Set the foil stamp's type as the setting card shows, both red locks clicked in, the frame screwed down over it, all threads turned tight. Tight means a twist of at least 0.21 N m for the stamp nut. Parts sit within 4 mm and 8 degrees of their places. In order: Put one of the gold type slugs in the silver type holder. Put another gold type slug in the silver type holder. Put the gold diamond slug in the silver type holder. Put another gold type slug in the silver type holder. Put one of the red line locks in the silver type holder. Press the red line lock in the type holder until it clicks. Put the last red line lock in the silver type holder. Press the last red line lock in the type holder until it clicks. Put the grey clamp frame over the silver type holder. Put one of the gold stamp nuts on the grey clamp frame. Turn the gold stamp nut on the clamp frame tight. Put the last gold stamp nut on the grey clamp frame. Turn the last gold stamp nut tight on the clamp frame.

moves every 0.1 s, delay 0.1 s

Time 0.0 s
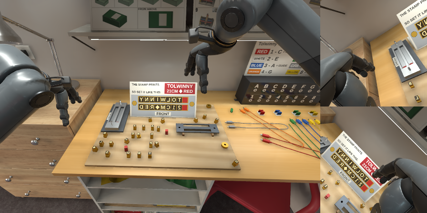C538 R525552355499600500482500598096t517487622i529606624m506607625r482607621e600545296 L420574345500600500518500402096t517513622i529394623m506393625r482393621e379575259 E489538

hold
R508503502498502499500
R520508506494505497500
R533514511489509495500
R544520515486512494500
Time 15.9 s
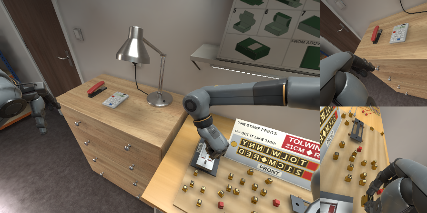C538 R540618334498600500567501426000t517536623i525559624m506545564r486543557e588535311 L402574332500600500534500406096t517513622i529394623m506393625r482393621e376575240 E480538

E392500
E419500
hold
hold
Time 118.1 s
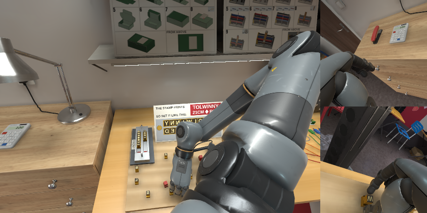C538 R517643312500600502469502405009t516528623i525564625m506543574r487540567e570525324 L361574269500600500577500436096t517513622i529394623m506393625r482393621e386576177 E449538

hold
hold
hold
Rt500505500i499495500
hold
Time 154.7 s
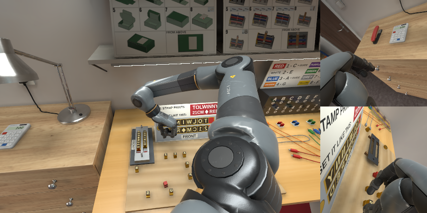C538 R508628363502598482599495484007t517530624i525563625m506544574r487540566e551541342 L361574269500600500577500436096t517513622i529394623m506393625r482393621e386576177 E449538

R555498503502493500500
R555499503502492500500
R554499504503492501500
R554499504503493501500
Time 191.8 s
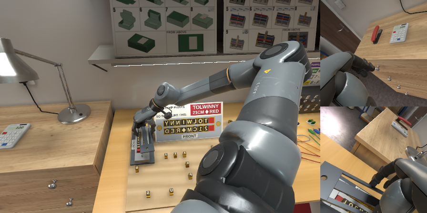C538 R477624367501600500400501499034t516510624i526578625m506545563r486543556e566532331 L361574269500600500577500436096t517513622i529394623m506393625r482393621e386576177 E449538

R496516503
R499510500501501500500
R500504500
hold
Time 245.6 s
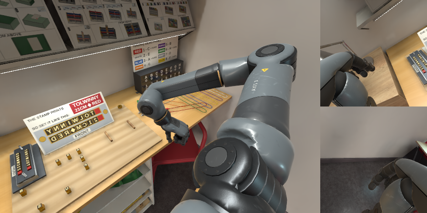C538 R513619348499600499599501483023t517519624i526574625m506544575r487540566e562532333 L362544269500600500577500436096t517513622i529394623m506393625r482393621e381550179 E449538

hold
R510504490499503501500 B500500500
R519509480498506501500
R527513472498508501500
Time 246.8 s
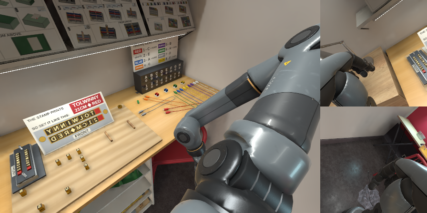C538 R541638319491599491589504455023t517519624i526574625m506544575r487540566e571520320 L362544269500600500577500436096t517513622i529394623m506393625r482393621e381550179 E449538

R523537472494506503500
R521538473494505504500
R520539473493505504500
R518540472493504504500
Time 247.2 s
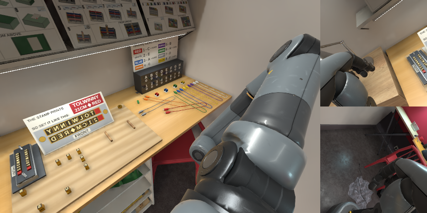C538 R551654306485597482584504447023t517519624i526574625m506544575r487540566e570527325 L362544269500600500577500436096t517513622i529394623m506393625r482393621e381550179 E449538

R516540471494504504500
R514540470494504504500
R513539469494503504500e495540510
R511537467494502503500
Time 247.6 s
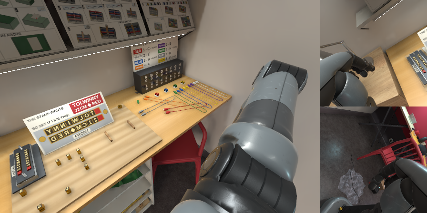C538 R558672293477594474581503441023t517519624i526574625m506544575r487540566e569543331 L362544269500600500577500436096t517513622i529394623m506393625r482393621e381550179 E449538

R509536466495502503500
R509535464495502503500
R508533463495501503500
R506532461496501503500
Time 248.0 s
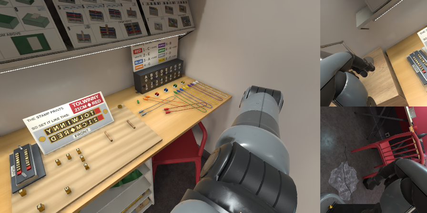C538 R562688277472590467579502438023t517519624i526574625m506544575r487540566e567562333 L362544269500600500577500436096t517513622i529394623m506393625r482393621e381549179 E449538

R505531460496501503500
R504531459496501503500
R504530459497501503500
R504529458497500502500
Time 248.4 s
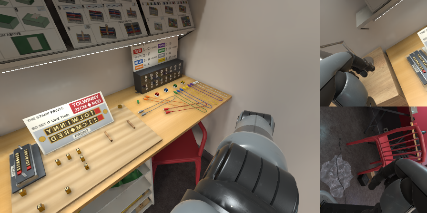C538 R564702259467586461578501437023t517519624i526574625m506544575r487540566e568580327 L362544269500600500577500436096t517513622i529394623m506393625r482393621e381549179 E449538

R503528459497500502500
R501523466497500502500
R502516476498500501500
R501508488
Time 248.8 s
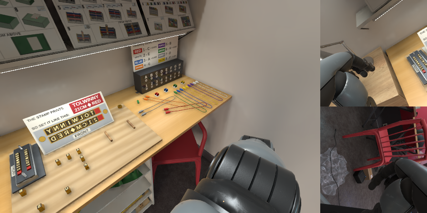C538 R565714242464583457577501437023t517519624i526574625m506544575r487540566e568595315 L362544269500600500577500436096t517513622i529394623m506393625r482393621e381549180 E449538

hold
R500500500500500500500
hold
hold
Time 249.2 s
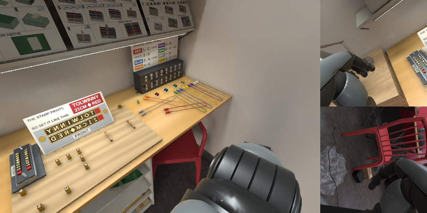C538 R566716239464582457577501437023t517519624i526574625m506544575r487540566e569598313 L362544269500600500577500436096t517513622i529394623m506393625r482393621e381549179 E449538

hold
R500502500 L500502500
R500506500e499506500 L500506500e500506499
R500511500e500511501 L500511500e500511500
R500515500e500515501 L500515500e500516500
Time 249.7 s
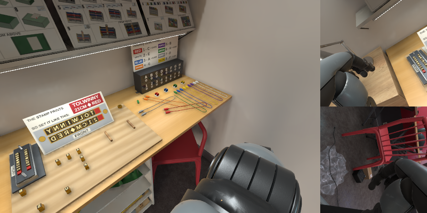C538 R566717239464582457577501437023t517519624i526574625m506544575r487540566e568598312 L362544269500600500577500436096t517513622i529394623m506393625r482393621e381550179 E449538

R500518500e500518500 L500518500e500519500
R500522500e500521498 L500522500e500521499
R500526500e500524496 L500526500e500523498
R500523500e500522498 L500524500e500522499
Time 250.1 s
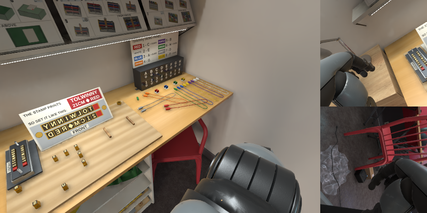C538 R566717239464582457577501437023t517519624i526574625m506544575r487540566e568598312 L362545269500600500577500436096t517513622i529394623m506393625r482393621e381550179 E449538

R500520500e500520501 L500520500e500520500
R500521501e500521501 L500520500e500520500
R500522501e500521501 L500521500e500522500
R500521500e500521501 L500521500e500522500
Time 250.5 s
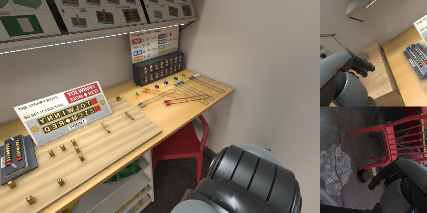C538 R566718239464582457577501437023t517519624i526574625m506544575r487540566e568599312 L362545269500600500577500436096t517513622i529394623m506393625r482393621e381550179 E449538

R500521500e500521501 L500521500e500522500
R500521500e500522500 L500522500e500522500
R500522500e500522500 L500522500e500522500
R501522500e500522499 L500522500e500522500
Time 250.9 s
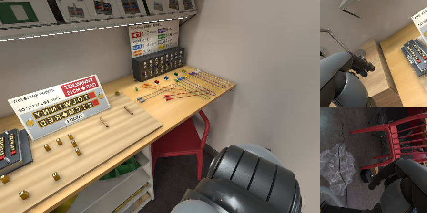C538 R566718239464582457577501437023t517519624i526574625m506544575r487540566e568599312 L362545269500600500577500436096t517513622i529394623m506393625r482393621e381550179 E449538

R501521500e500521500 L500521500e500521500
R500521500e500521500 L500521500e500521500
R499521500e500521500 L500521500e500521500
R500520500e500520501 L500520500e500521500
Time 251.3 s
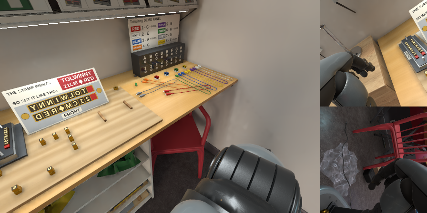C538 R566718239464582457577501437023t517519624i526574625m506544575r487540566e568599311 L362546269500600500577500436096t517513622i529394623m506393625r482393621e381550179 E449538

R500520500e500521501 L500520500e500521500
R500522500e500522500 L500522499e500522500
R500522500e500522500 L500521499e500522500
R500521500e500521500 L500521500e500521500
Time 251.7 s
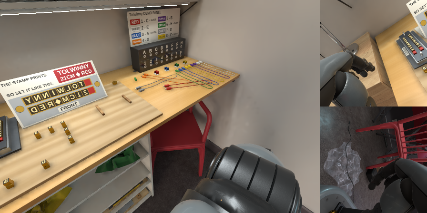C538 R566718239464582457577501437023t517519624i526574625m506544575r487540566e568599312 L362545269500600500577500436096t517513622i529394623m506393625r482393621e381550179 E449538

R500521500e500521500 L500521500e500521500
R500521500e500521500 L500522500e500521500
R500520500e500521500 L500521500e500521500
R500521500e500521500 L500520500e500521500
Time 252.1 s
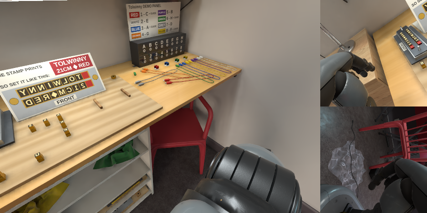C538 R566718239464582457577501437023t517519624i526574625m506544575r487540566e568599311 L362545269500600500577500436096t517513622i529394623m506393625r482393621e381550179 E449538

R500520500e500520501 L500519500e500520501
R500516500e500518503 L500516500e500518502
R500511500e500513504 L500511500e500514502
R500507500e500508502 L500507500e500509501
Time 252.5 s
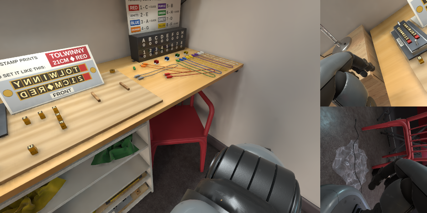C538 R566717239464582457577501436023t517519624i526574625m506544575r487540566e568598312 L362545269500600500577500436096t517513622i529394623m506393625r482393621e381550179 E449538

hold
hold
hold
hold
hold
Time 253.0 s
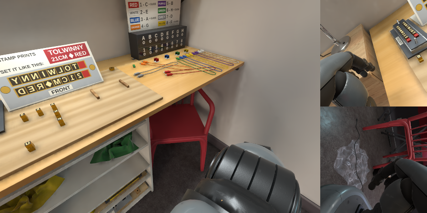C538 R566716239464582457577501437023t517519624i526574625m506544575r487540566e568598313 L362544269500600500577500436096t517513622i529394623m506393625r482393621e381550179 E449538

R497506495499503501500
R493511489497506503500
R490516484496508504500
R488520481495510505500
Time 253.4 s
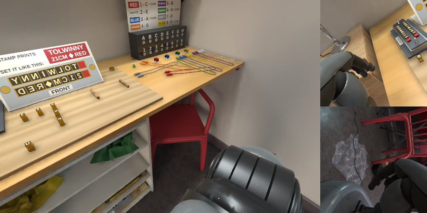C538 R564719236459580456573501432023t517519624i526574625m506544575r487540566e570599309 L362544269500600500577500436096t517513622i529394623m506393625r482393621e381550179 E449538

R488521480495511505500
R488520481496511505500
R490516484497509505500
R493512488498506504500
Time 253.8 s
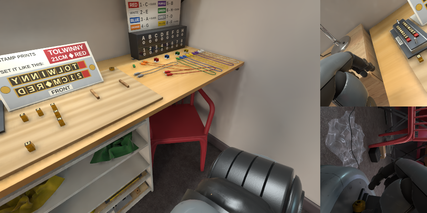C538 R558728227447573458562500421023t517519624i526574625m506544575r487540566e572607292 L362544269500600500577500436096t517513622i529394623m506393625r482393621e381550179 E449538

R496506494
R499502498500501500500
hold
hold
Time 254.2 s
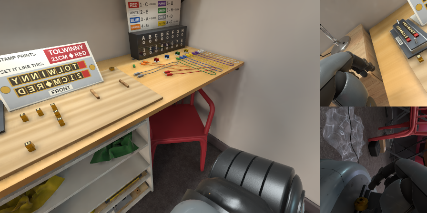C538 R557730225443572459559501419023t517519624i526574625m506544575r487540566e572609286 L362544269500600500577500436096t517513622i529394623m506393625r482393621e381550179 E449538

R498500501500496499500
R497501502498491498500
R495502504497486497500
R494502504497483496500
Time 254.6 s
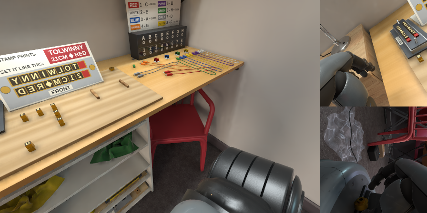C538 R556730225448572453565498424023t517519624i526574625m506544575r487540566e569610288 L362544269500600500577500436096t517513622i529394623m506393625r482393621e381550179 E449538

R494501504497482496500
R495501503497483495500
R495502503497486496500
R496502502498489497500
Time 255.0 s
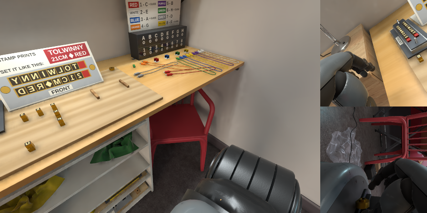C538 R554731226466572440582491443024t517519624i526574625m506544575r487540566e558615296 L362544269500600500577500436096t517513622i529394623m506393625r482393621e381550179 E449538

R497504498499494498500
R497506495
R497507493
R497506494
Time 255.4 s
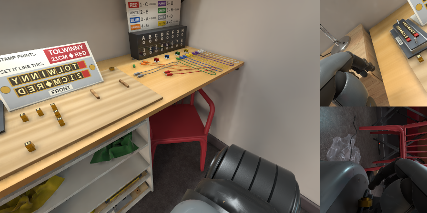C538 R553733225472572436585488449024t517519624i526574625m506544575r487540566e551618296 L362544269500600500577500436096t517513622i529394623m506393625r482393621e381550179 E449538

R498504496
R499503498
hold
hold
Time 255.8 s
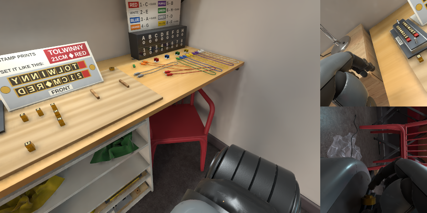C538 R552735223472571436585488449024t517519624i526574625m506544575r487540566e550619292 L362544269500600500577500436096t517513622i529394623m506393625r482393621e381550179 E449538

R501500500
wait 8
Rt500508499i500495500
hold
Rt500507500
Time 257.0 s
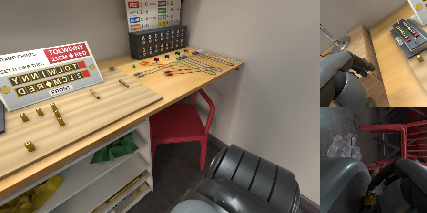C538 R552735223472572436585488449019t517522624i526572625m506544575r487540566e550619292 L362544269500600500577500436096t517513622i529394623m506393625r482393621e381550179 E449538

Rt500504500i500495500
Rt500503500i500495500
Rt500503500i500495500
Rt500504500i500495500
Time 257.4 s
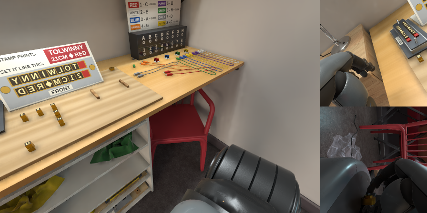C538 R552735223472572436585488449010t517528624i525566625m506544575r487540566e550619292 L362544269500600500577500436096t517513622i529394623m506393625r482393621e381550179 E449538

Rt500504500i500495500
Rt500504500i500495500
Rt500504500i500495500
Rt500505500i500499500
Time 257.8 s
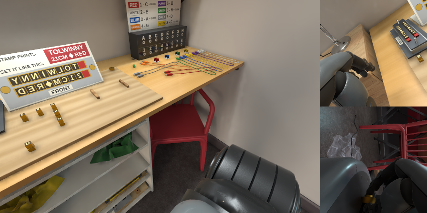C538 R552735223472572436585488449004t517532624i525561625m506544575r487540566e550619292 L362544269500600500577500436096t517513622i529394623m506393625r482393621e381550179 E449538

Rt500503499i500496499
Rt501506498i500492497m500500498r500500498
Rt501509497i499488496m500500497r500500497
Ri499490496
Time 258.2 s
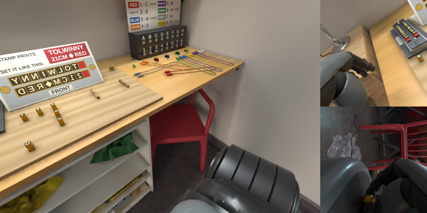C538 R552735223472572436585488449002t517533623i525559625m506544574r487540565e550619292 L362544269500600500577500436096t517513622i529394623m506393625r482393621e381550179 E449538

R501500501t502513496i499487495m500500497r500500497
R502500502t503514495m500500497r500500497
R503499504t503515495i499486494m500500497
R503499505m500500497r500500497
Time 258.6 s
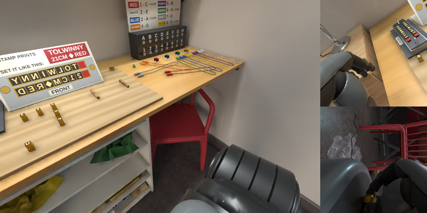C538 R552735224472572436585488449000t516535623i524558624m506544570r487540562e550619292 L362544269500600500577500436096t517513622i529394623m506393625r482393621e381550179 E449538

R503499504
R502499502m500500497r500501497
R502500501
R501500501m500500497r500501498
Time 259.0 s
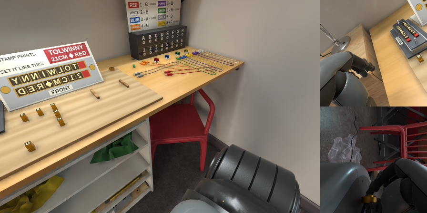C538 R553734226472572436585488449000t515535623i524558624m506544566r487541558e551619293 L362544269500600500577500436096t517513622i529394623m506393625r482393621e381550179 E449538

hold
hold
Rt505514496m500501499r500501499
R502496502501501500500
R506488506502504499500
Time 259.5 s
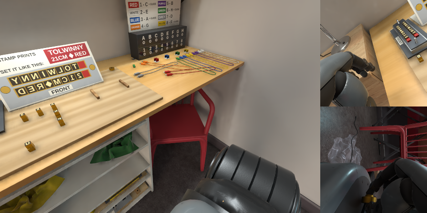C538 R554734226472572436585488449000t515535623i524558624m506544564r487542557e551619294 L362544269500600500577500436096t517513622i529394623m506393625r482393621e381550179 E449538

R511481511503506499500
R515475515505507499500
R517473517508507500500
R519473518510505501500
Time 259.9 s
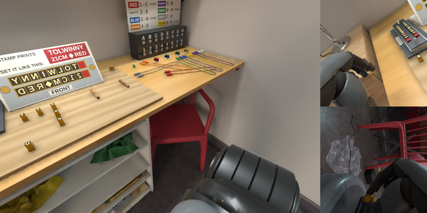C538 R559725232468576444580491441000t516534623i524558624m506545563r486542556e559611303 L362544269500600500577500436096t517513622i529394623m506393625r482393621e381550179 E449538

R517477517509503502500
R513482514507502502500
R508489508505502501500
R504495503
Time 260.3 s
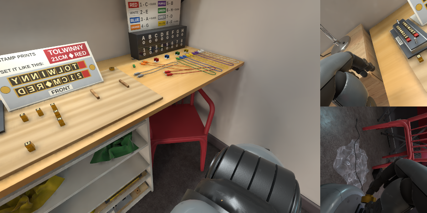C538 R565717239464582456578501437000t516534623i524558624m506545563r486542556e568599312 L362544269500600500577500436096t517513622i529394623m506393625r482393621e381550179 E449538

R501499500500500500500
hold
hold
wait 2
R500497500 L500497500
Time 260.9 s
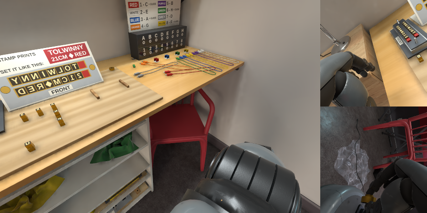C538 R566716239464583457578501437000t516534623i524558624m506545563r486542556e569597313 L362544269500600500577500436096t517513622i529394623m506393625r482393621e381550179 E449538

R500493500e499494501 L500493500e500494500
R500489500e498489500 L500489500e500488499
R500486500e499485499 L500486500e500484499
R500482500e500482500 L500482499e500482500
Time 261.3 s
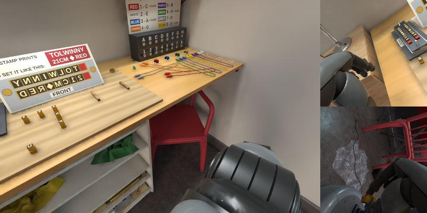C538 R566716239464583457578501437000t516534623i524558624m506545563r486542556e568598313 L362544269500600500577500436096t517513622i529394623m506393625r482393621e381550179 E449538

R500477500e500478502 L500477500e500479501
R500474500e500475503 L500474500e500476502
R500474500e501475503 L501474500e500476502
R500479500e501479501 L500479500e500479500
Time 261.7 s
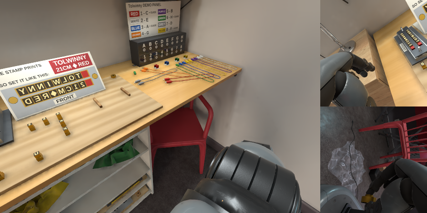C538 R566715239464583457577501437000t516534623i524558624m506545563r486542556e568598314 L362542269500600500577500436096t517513622i529394623m506393625r482393621e381550180 E449538

R500481500e500481500 L500481500e500481500
R500480500e500480500 L500480500e500481500
R500480501e500480500 L500480500e500480500
R500480500e500480500 L500480500e500480500
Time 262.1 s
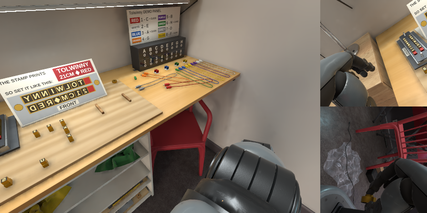C538 R566714239464583457578501437000t516534623i524558624m506545563r486542556e569597314 L362542269500600500577500436096t517513622i529394623m506393625r482393621e381550180 E449538

R500480500e500480499 L500481500e500480500
R500479500e500479499 L500479500e500479500
R500478500e500479500 L500478500e500478500
R500480500e500480500 L500479500e500479500
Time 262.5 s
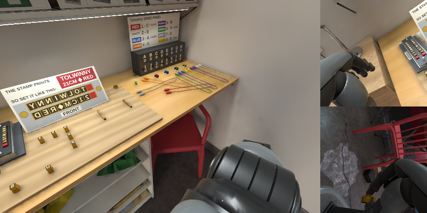C538 R566714239464583457578501437000t516534623i524558624m506545563r486542556e569598314 L362542269500600500577500436096t517513622i529394623m506393625r482393621e381550180 E449538

R500481500e500481499 L500481500e500481500
R500480499e500480500 L500480500e500480500
R500480500e500480500 L500480500e500480500
R500480500e500480500 L500480500e500480500
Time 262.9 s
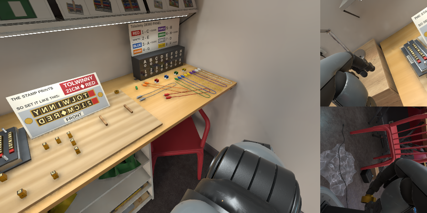C538 R566714239464583457578501437000t516534623i524558624m506545563r486542556e568597314 L362542269500600500577500436096t517513622i529394623m506393625r482393621e381550180 E449538

R500480500t505515495i499486495r500501500e500480499 L500481500e500481499
R500479500e500479500 L500479500e500479500
R500479500e500479500 L500479500e500479500
R500479500e500479500 L500479499e500479500
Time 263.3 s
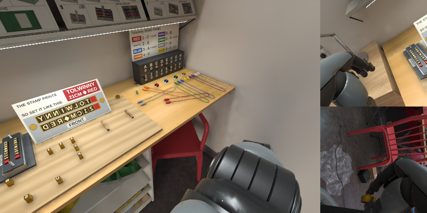C538 R566714239464583457578501437000t517535623i525558625m506545563r486543556e568598314 L362542269500600500577500436096t517513622i529394623m506393625r482393621e381550180 E449538

R500479500e500479500 L500479500e500479499
R500479500e500479500 L500479500e500479500
R500479500e500479500 L500479500e500479500
R500479500e500479500 L500479500e500479500
